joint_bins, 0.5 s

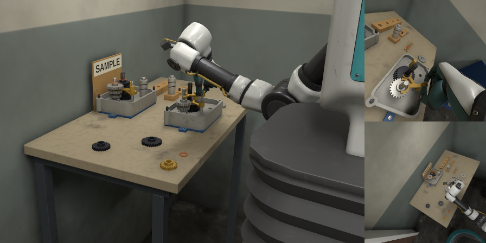R joints 29 15 81 -27 -102 73, 491 -447 895, -1 -5 -100, 5 -100 5, 4, tips 18 33 106, 19 59 108, 6 45 63, -11 43 56, -22 42 51. Torso joints 359. Base. Camera -8 624 1261, 44 -82 -36, -88 -48 4

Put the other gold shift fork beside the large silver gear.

126 128 127 129 130 130 0 128 128 128 128 128 128 128 128 128 128 128 128 128 128 128 128 128 128 128
